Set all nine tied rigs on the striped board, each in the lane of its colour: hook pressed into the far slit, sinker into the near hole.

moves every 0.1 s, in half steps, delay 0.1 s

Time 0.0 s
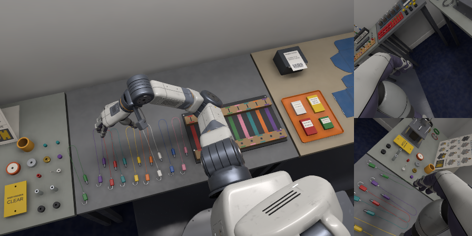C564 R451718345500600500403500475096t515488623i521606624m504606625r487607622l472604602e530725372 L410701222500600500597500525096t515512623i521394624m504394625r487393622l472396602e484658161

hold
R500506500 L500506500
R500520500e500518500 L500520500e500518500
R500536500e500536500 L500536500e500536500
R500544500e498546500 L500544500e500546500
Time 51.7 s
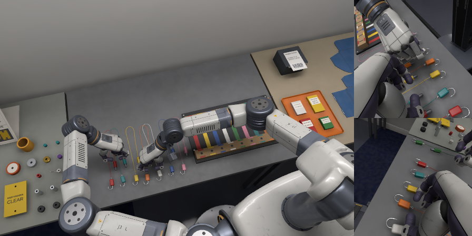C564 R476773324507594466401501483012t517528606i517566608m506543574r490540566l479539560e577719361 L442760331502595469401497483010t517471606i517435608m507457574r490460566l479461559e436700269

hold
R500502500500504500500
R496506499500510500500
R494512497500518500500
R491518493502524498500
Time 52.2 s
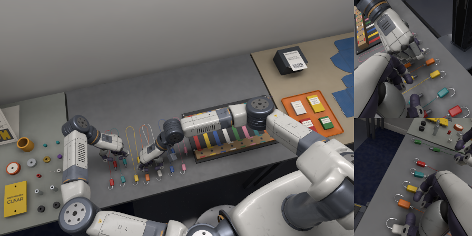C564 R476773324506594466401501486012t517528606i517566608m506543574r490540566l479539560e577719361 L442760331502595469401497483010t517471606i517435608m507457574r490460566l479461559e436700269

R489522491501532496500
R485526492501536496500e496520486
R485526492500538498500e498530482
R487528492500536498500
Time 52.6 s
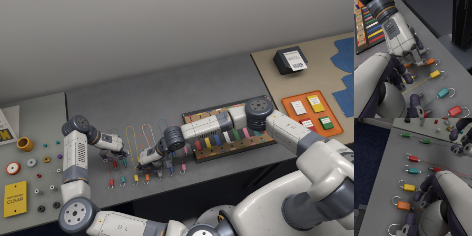C564 R474777322501594466400503506012t517528606i517566608m506543574r490540566l479539560e577720360 L442760330502595469401497483010t517471606i517435608m507457574r490460566l479461559e436700269

R491526495500530498500
R493528495500522498500e499530478
R496526499500514498500e501532480
R498524498500504500500e502528482
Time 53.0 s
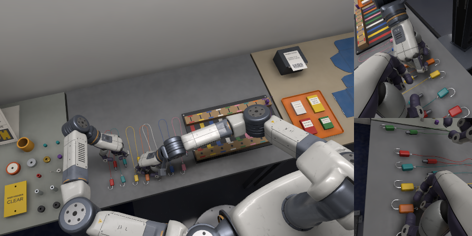C564 R471783321495594466404504527012t517528606i517566608m506543574r490540566l479539560e576726356 L442760330502595469401497483010t517471606i517435608m507457574r490460566l479461559e436699269

R500518500502492500500e501514490
R500512500502484500500e496500497 L500500500
R500506500500474500500
R498504502500466500500
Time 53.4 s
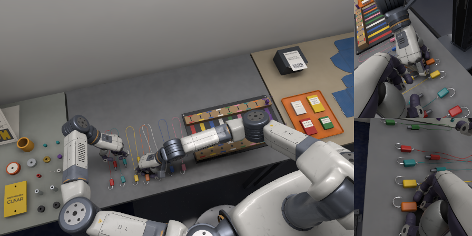C564 R471786321496594466403505525012t517528606i517566608m506543574r490540566l479539560e576729353 L442760331502595469401497483010t517471606i517435608m507457574r490460566l479461559e436699269

R498504502500450500500
R500500498500462500500
R499500496500464500500
R500500498500468500500
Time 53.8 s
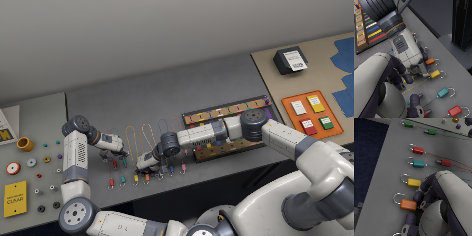C564 R471787321504594467400505500012t517528606i517566608m506543574r490540566l479539560e573727353 L442760330502595469401497483010t517471606i517435608m507457574r490460566l479461559e436700269

R500500498500476500500
R502500500500486500500
R502502500500492500500
hold
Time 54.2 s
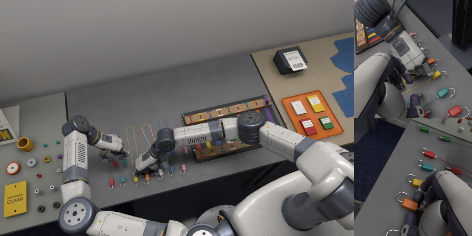C564 R471787321510594468402504483012t517528606i517566608m506543574r490540566l479539560e570727350 L442760330502595469401497483010t517471606i517435608m507457574r490460566l479461559e436700269

hold
hold
Rt500505500i501495500
R500500500
Ri500495500
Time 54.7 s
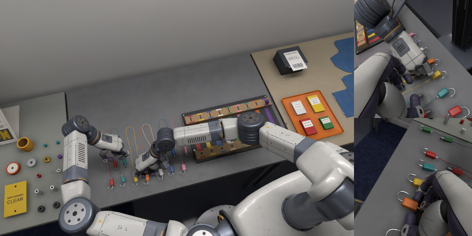C564 R471787321510594468402504482010t517529607i518565608m506543574r490540566l479539560e570727350 L442760330502595469401497483010t517471606i517435608m507457574r490460566l479461559e436700269

Rt500502500i500495500
Rt500498499i500498499
Rt501503497i501494497m500500498r500500498l500500498
Rt501509495i502491494m500500497r500500497
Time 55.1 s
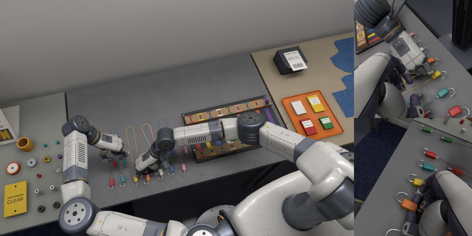C564 R471787321510594468402504482005t517531607i518560608m506543574r490540566l479539560e570727350 L442760330502595469401497483010t517471606i517435608m507457574r490460566l479461559e436700269

Rt501511495i502491495m500500497r500500497l501500497
Rt500507498i501492497m500500497r500500497
Rt500504499i500495498m500500497r500500497l501501497
Ri501495498m500500497r500500497
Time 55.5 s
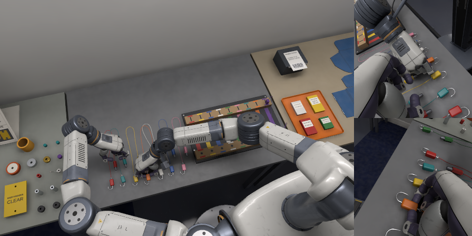C564 R471787321510594468402505482003t518533605i518559607m507543571r490540563l479539557e570727350 L442760330502595469401497483010t517471606i517435608m507457574r490460566l479461559e436700269

Ri501494497m500500497r500500497l500500498
Rm500500497r500501497l500500498
R500496500
R500488500m500500497r500501498l500501498
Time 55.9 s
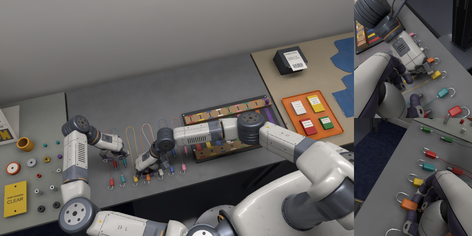C564 R471787321510594468402505482003t517533606i518559608m507544566r490541559l479540554e570727350 L442760330502595469401497483010t517471606i517435608m507457574r490460566l479461559e436700269

R498474502
R499456506500502500500
R499436510500504502500m500501499r500501499l500501499e506466529
R500416514501506506500e513456539
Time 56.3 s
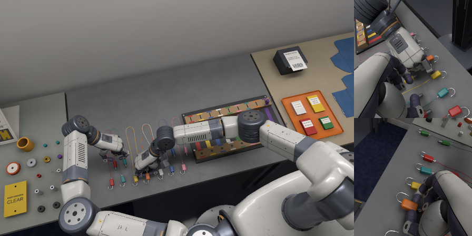C564 R471782321510594468402504482003t517533606i518559608m507544564r490541557l478541552e570725352 L442760330502595469401497483010t517471606i517435608m507457574r490460566l479461559e436700269

R500404516503510510500
R502396518504512514500
R507394519504514516500e530452544
R507392519504516518500e531430548
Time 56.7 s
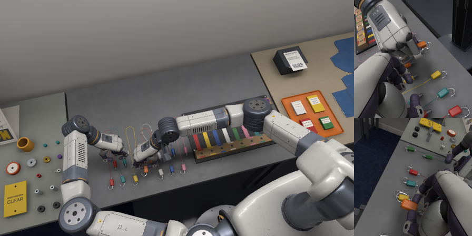C564 R471764324502595469401498488004t517533606i518559608m507544563r490542557l478542551e574716360 L442760330502595469401497483010t517471606i517435608m507457574r490460566l479461559e436699269

R507392519504518518500e530426544
R508392517504518518500
R509392519504518518500
R508394515504516518500
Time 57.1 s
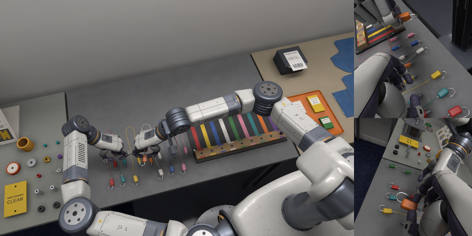C564 R472742328487595473401486500004t517533606i518559608m507544563r490542557l478542551e581703369 L442760330502595469401497483010t517471606i517435608m507457574r490460566l479461559e436700269

R508394511504516518500
R506394503504518518500e516456514
R507394495506518515500e507452509
R507398489506514513500e503452506
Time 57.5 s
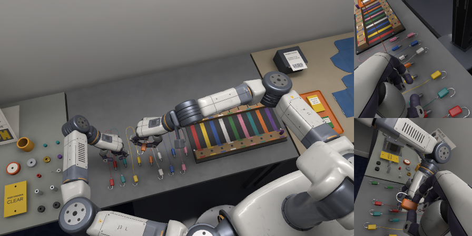C564 R473720331472594479404474511004t517533606i518559608m507544563r490542557l478542551e585695372 L442760331502595469401497483010t517471606i517435608m507457574r490460566l479461559e436700269

R506400483504510512500e498452502
R506406483501508508500e494450499 Le500500500
R504412487501504504500e494450497
R501420494500502502500
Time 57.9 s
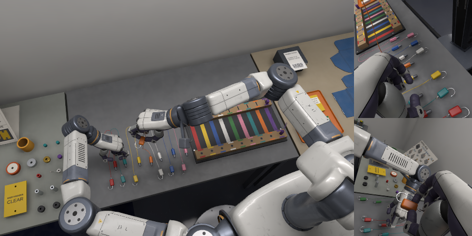C564 R474700328463591484408465519004t517533606i518559608m507544563r490542557l478542551e584685373 L442760330502595469401497483010t517471606i517435608m507457574r490460566l479461559e436700269

R500426498
R500430498
R500432500
R500434500
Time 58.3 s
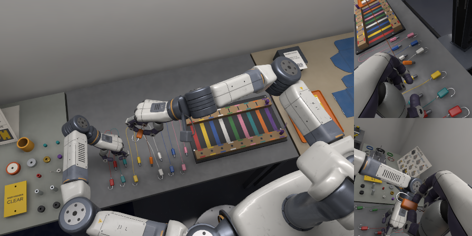C564 R474684328462591485408465519004t517533606i518559608m507544563r490542557l478542551e583676372 L442760330502595469401497483010t517471606i517435608m507457574r490460566l479461559e436699269

R500442500
R500454500
R500468500
R500482500
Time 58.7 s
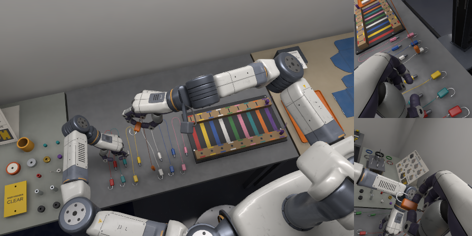C564 R474673328462591485408465519004t517533606i518559608m507544563r490542557l478542551e582669370 L442760330502595469401497483010t517471606i517435608m507457574r490460566l479461559e436699269

R500492500
hold
hold
hold
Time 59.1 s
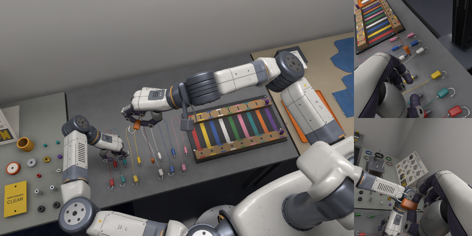C564 R474670328462591485408465519004t517533606i518559608m507544563r490542557l478542551e581668369 L442760330502595469401497483010t517471606i517435608m507457574r490460566l479461559e436699269

hold
hold
hold
hold
